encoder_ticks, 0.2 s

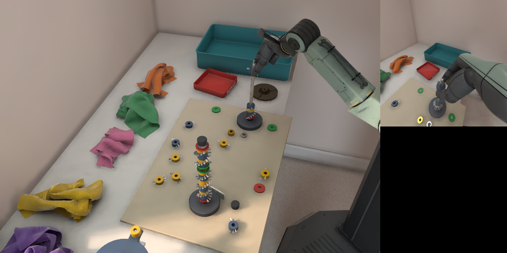R joints 70 -4 127 -21 -83 67, 195 -471 259, 34 -32 -88, -68 -73 0, 14, tips 20 31 149, 21 74 150, 8 54 76, -13 52 68. Torso joints 755. Camera 879 333 960, -34 -65 -68, -86 50 -5
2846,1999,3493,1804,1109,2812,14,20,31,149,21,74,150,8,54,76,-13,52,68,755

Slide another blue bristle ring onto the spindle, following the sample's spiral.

2845,1969,3430,1796,1197,2849,0,20,39,147,22,66,148,8,54,76,-13,52,68,755
